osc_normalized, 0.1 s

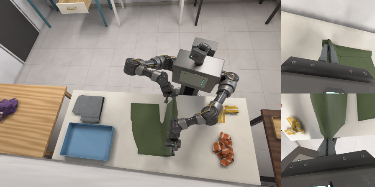R 317 -99 1050, -16 27 -95, 26 -92 -30, 4. L 712 32 924, 53 15 -83, 28 -96 0, 7. Base. Camera 852 0 2270, -34 -27 -90, -40 91 -12

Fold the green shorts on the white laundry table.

[-0.004, 0.010, 0.004, 0.000, 0.000, 0.000, 0.97, -0.004, 0.020, 0.004, -0.002, 0.006, 0.007, 0.90, 0.004, 0.000, -0.010]
